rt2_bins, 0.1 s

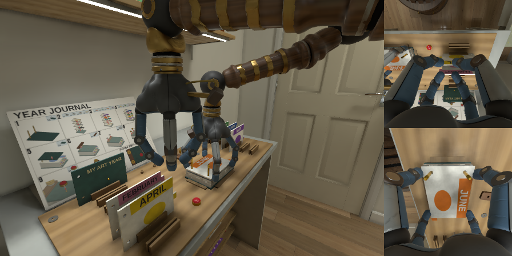R 552 11 852, 0 1 -100, 70 -71 -1, 150, tips 0 -85 179, 83 2 179, 2 84 179, -81 -2 179. L 505 251 988, 0 0 -100, -70 71 0, 33, tips 0 27 179, 27 0 179, 0 -26 179, -27 0 179. Base. Camera 249 504 1168, 59 -75 -30, -79 -61 -1

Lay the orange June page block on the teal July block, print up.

0 128 128 131 128 128 128 57 128 127 128 128 128 128 128 128 128 127 128 128 128 128 128 128 128 128 212 128 128 128 128 128 128 128 128 128 128 128 128 128 128 128
